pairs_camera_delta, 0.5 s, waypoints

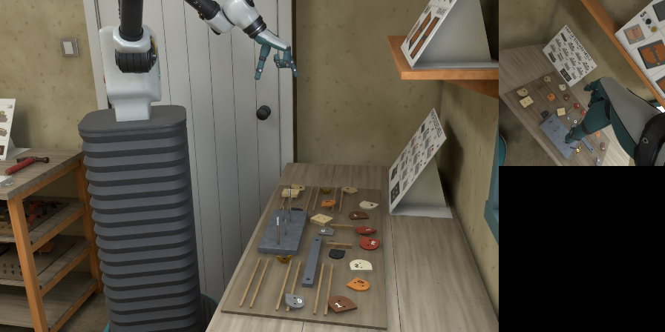R 83 -272 1471, 4 94 33, 99 -8 12, 72, tips 15 -12 123, 15 105 124, 6 44 75, -10 41 66, -21 39 60. Base. Camera 1486, -4 -95 -32

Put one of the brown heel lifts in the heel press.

position x=+0 y=+0 z=-1 rotation rx=+0.1 ry=+0.0 rz=+0.0 grip=-1 thumb thumb_x=+0 thumb_y=+0 thumb_z=+0 index index_x=+0 index_y=+0 index_z=+0 middle middle_x=+0 middle_y=+0 middle_z=+0 ring ring_x=+0 ring_y=+0 ring_z=+0 little little_x=+1 little_y=+0 little_z=+1 | base forward=-5 left=-101 turn_left=-0.2
